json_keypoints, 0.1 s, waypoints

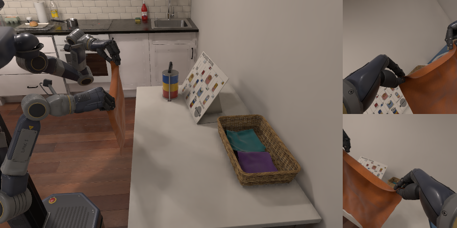R 471 -130 1166, 45 50 -74, 80 13 58, 0, tips 15 46 123, 26 50 125, 3 46 124, -10 43 56, -22 42 51. L 473 127 1225, 60 -35 -72, -62 36 -69, 0, tips 15 -36 126, 22 -49 125, 8 -47 126, -10 -43 56, -22 -42 51. Base. Camera 635 -859 1604, 6 83 -55, 100 -7 0
{"right": {"points": [416.6, -190.3, 1254.8, 463.1, -131.5, 1160.6, 479.2, -129.0, 1172.2], "thumb": [14.6, 46.4, 123.5], "index": [25.6, 49.5, 125.4], "middle": [2.5, 46.3, 124.4], "ring": [-10.1, 42.7, 55.7], "little": [-21.8, 41.9, 51.0]}, "left": {"points": [400.9, 169.2, 1311.5, 466.6, 130.9, 1218.1, 479.0, 123.7, 1232.0], "thumb": [14.8, -35.6, 125.7], "index": [21.6, -49.5, 125.3], "middle": [7.8, -47.5, 125.6], "ring": [-9.9, -43.2, 56.0], "little": [-21.9, -41.7, 50.8]}, "base": [0.0, 0.0, 0.000]}

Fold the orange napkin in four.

{"right": {"points": [413.1, -187.7, 1256.2, 463.9, -132.8, 1161.9, 479.6, -129.5, 1174.5], "thumb": [17.2, 64.5, 115.0], "index": [20.2, 37.3, 120.1], "middle": [5.1, 38.2, 119.2], "ring": [-10.3, 43.0, 55.4], "little": [-21.1, 40.9, 52.4]}, "left": {"points": [402.5, 170.2, 1304.9, 466.3, 131.6, 1210.3, 479.0, 123.9, 1224.3], "thumb": [17.5, -62.2, 115.7], "index": [19.8, -37.5, 120.1], "middle": [4.9, -37.9, 120.1], "ring": [-10.2, -42.7, 55.7], "little": [-21.5, -41.7, 50.7]}, "base": [-0.6, 0.2, 0.000]}
